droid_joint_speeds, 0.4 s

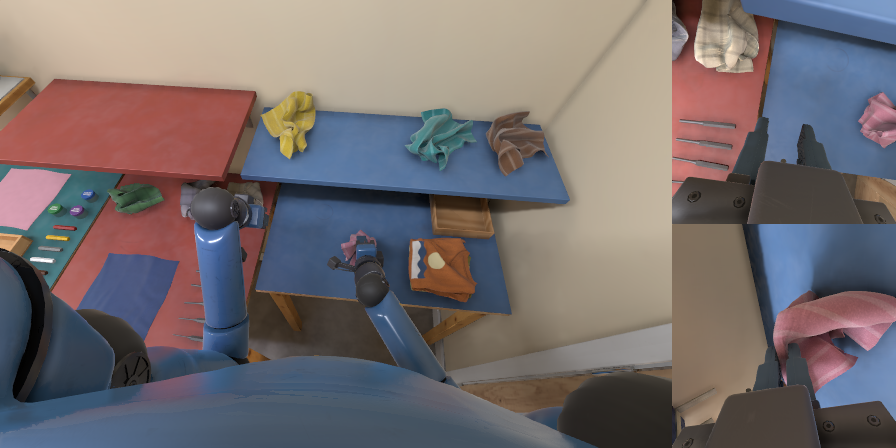R joints -35 -12 105 -33 -44 131, 494 -26 911, 83 12 -55, -54 -8 -84, 11. L joints 7 -2 137 3 -107 -5, 456 249 1051, 46 0 -89, 1 -100 0, 34. Torso joints 753. Base. Camera 97 7 1664, 51 6 -86, 11 -99 0

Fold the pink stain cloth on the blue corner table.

[0.08, 0.27, -0.38, -0.04, -0.15, 0.17, 0.94, 0.00, 0.00, 0.00, 0.00, 0.00, 0.00, 0.64, 0.000, 0.000, 0.000, 0.000]
